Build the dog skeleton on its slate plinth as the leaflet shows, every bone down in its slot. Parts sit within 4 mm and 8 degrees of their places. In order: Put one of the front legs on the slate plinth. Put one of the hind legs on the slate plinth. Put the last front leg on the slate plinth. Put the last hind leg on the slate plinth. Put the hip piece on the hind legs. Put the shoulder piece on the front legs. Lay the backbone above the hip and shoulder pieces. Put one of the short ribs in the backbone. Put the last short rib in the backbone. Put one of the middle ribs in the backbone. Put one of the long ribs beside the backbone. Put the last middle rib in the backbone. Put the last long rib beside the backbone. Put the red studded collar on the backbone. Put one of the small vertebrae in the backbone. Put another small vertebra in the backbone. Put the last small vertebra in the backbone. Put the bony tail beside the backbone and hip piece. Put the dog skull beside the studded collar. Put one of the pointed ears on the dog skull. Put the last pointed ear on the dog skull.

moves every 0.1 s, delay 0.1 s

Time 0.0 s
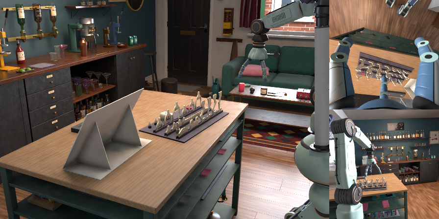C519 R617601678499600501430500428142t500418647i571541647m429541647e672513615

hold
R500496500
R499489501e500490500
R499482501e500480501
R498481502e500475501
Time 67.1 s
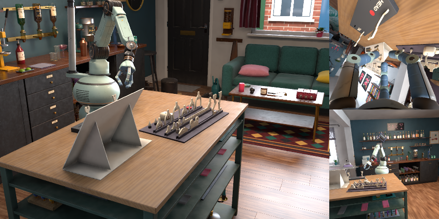C519 R444623729491570429599501489026t500479646i518510647m482511646e417522829

R529499546500492500500
R528499545501493500500
R528499546501493499500
R529499546501493499500
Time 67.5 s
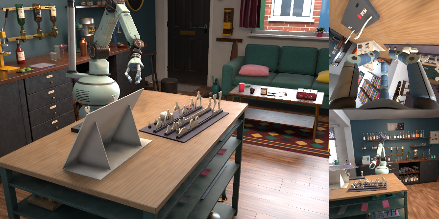C519 R458622751500570429600501501026t500479646i518510647m482511646e419516844

R529499546500493500500
R528499546500493500500
R528499545501493500500
R529499546501493500500
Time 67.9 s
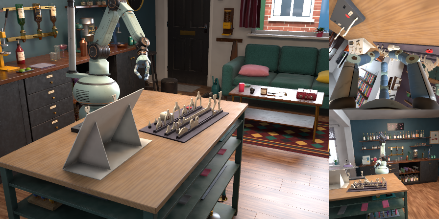C519 R470622769507570429599501511026t500479646i518510647m482511646e420515852

R529499546500492500500
R529499546500492500500
R528499545501493500500
R529499545501493500500
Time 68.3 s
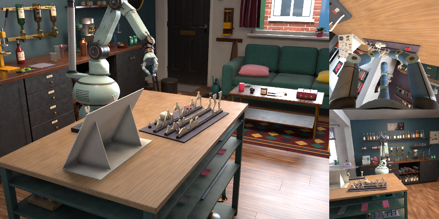C519 R484621792516570431597501523026t500479646i518510647m482511646e422514864

R529499545501492500500
R529499546500492500500
R528498546500493500500
R528499545500493500500
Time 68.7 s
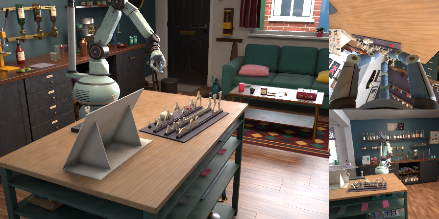C519 R497621812523570433594501533026t500479646i518510647m482511646e424515871

R529499546501492499500
R529499546501492499500
R529499545500493500500
R529499545500493500500
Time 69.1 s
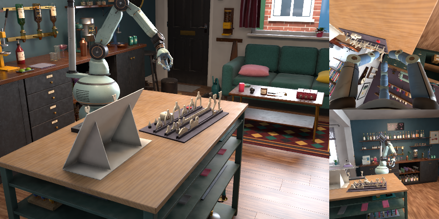C519 R509620832530570436590500543026t500479646i518510647m482511646e428517878

R529499545501492500500
R528498546501492500500
R528499546500493500500
R529499546500493499500
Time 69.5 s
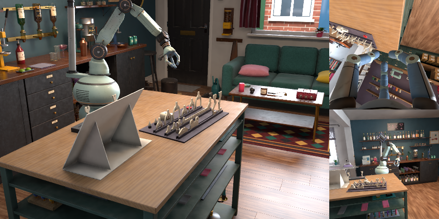C519 R522619852537571440585501553026t500479646i518510647m482511646e433521885

R530499545500492499500
R529499545500492500500
R529499546500492500500
R529499547501493500500
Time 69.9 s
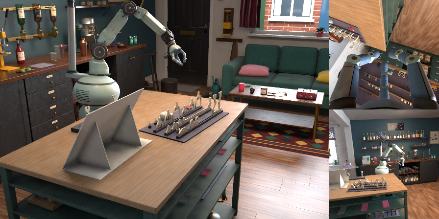C519 R535619872543570444579501562026t500479646i518510647m482511646e439527892

R529499546501493499500
R529499546500492499500
R529499546500492500500
R530498546500492500500
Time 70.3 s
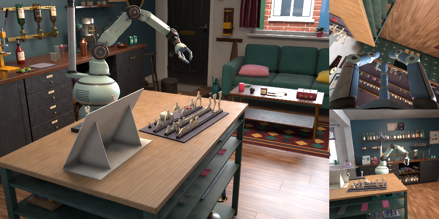C519 R548618892549570449572501570026t500479646i518510647m482511646e445536900

R530499545500492499500
R529499546500492499500
R528499545500492499500
R527499542501493499500
